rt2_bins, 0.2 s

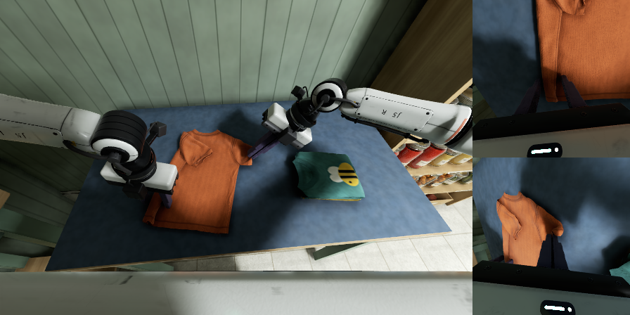R 480 -51 31, 4 55 -83, -17 -82 -55, 2. L 331 209 20, 2 15 -99, -12 -98 -15, 49. Base. Head 0 54. Camera 143 0 480, 58 0 -81, 0 -100 0

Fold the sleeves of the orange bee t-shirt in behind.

0 128 128 128 128 128 128 255 127 125 129 133 128 128 187 128 128 128 128 128
